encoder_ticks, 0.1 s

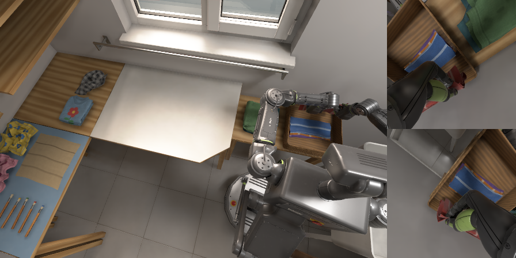R joints 85 33 -89 85 70 -71 -134, 628 -150 857, 85 15 -51, -50 -8 -86, 0, tips 14 37 125, 19 50 126, 4 51 126, -12 47 121, -27 49 109. L joints 92 11 -99 80 72 -78 -98, 594 34 858, 84 15 -52, 51 9 86, 0, tips 14 -39 125, 18 -53 126, 4 -52 126, -13 -47 122, -28 -49 110. Torso joints 325. Base. Camera -202 354 1887, 33 22 -92, 41 -91 -7
3014,2424,1039,3021,2847,1235,520,0,14,37,125,19,50,126,4,51,126,-12,47,121,-27,49,109,3096,2176,917,2954,2863,1165,930,0,14,-39,125,18,-53,126,4,-52,126,-13,-47,122,-28,-49,110,325,0,0,2048

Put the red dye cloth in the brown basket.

2993,2396,1035,2961,2849,1255,491,0,19,67,112,20,33,118,5,41,121,-12,48,122,-28,49,109,3070,2163,913,2900,2861,1187,896,0,18,-69,112,20,-34,118,5,-44,122,-13,-47,122,-28,-49,110,325,0,0,2048
